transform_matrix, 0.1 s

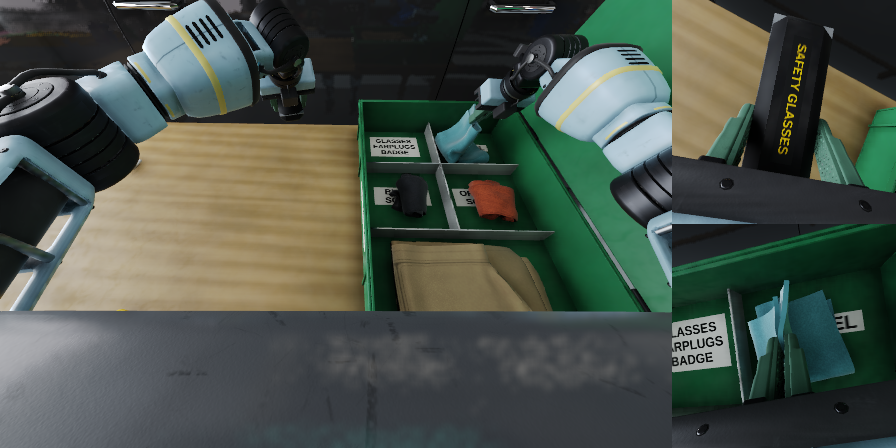R 748 -374 122, 45 10 -89, 5 -100 -9, 4. L 721 115 180, 53 12 -84, 24 -97 1, 55. Base. Head 0 58. Camera 164 0 518, 53 0 -85, 0 -100 0
right matrix: 0.892 0.047 0.450 0.748 0.002 -0.995 0.098 -0.374 0.452 -0.087 -0.888 0.122; gripper: 0.004
left matrix: 0.813 0.239 0.530 0.721 0.204 -0.971 0.124 0.115 0.545 0.007 -0.839 0.180; gripper: 0.055
base: 0.000 0.000 0.000
head: 0.002 1.010

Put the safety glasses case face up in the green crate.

right matrix: 0.892 0.073 0.447 0.749 0.026 -0.994 0.110 -0.388 0.452 -0.087 -0.888 0.108; gripper: 0.002
left matrix: 0.813 0.239 0.531 0.721 0.204 -0.971 0.125 0.115 0.545 0.007 -0.838 0.180; gripper: 0.048
